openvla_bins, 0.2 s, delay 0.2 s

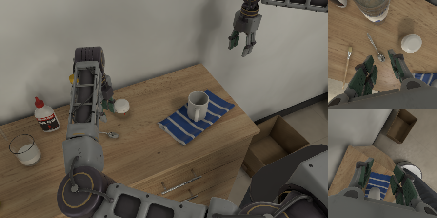R 308 -249 1088, 0 67 75, 67 55 -50, 55. L -213 8 965, 2 67 74, 47 -66 59, 40. Camera 1707, -1 -66 -75

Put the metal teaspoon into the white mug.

128 128 128 128 128 128 125 118 137 134 129 123 123 92
